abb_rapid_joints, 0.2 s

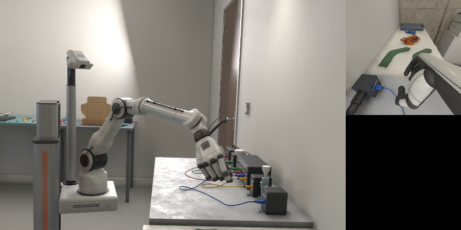R joints 50 30 68 -40 47 76, 563 -656 123, 53 -18 -83, -37 -93 -4, 25, tips 23 34 154, 23 99 157, 9 62 105, -14 57 94, -30 55 85. Torso joints 299. Base. Camera 13 -1872 507, 24 96 -11, 97 -24 3
MoveAbsJ [50.0,30.2,68.3,-39.9,47.3,76.2], vmax, fine, tool0;
g_MoveTo 24.9;
Set_thumb [23.1,34.2,154.5];
Set_index [23.5,98.8,156.5];
Set_middle [9.1,62.0,105.4];
Set_ring [-13.8,56.6,93.6];
Set_little [-30.0,55.1,84.7];
Set_torso [299.3];
Set_base [0.0,0.0,0.0];

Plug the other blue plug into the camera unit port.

MoveAbsJ [50.8,28.2,69.7,-38.9,48.0,74.2], vmax, fine, tool0;
Set_thumb [23.1,34.9,154.5];
Set_index [23.4,98.9,156.5];
Set_middle [9.1,62.0,105.3];
Set_ring [-13.9,56.7,93.7];
Set_little [-29.6,55.0,84.7];
Set_base [0.2,-0.1,0.0];
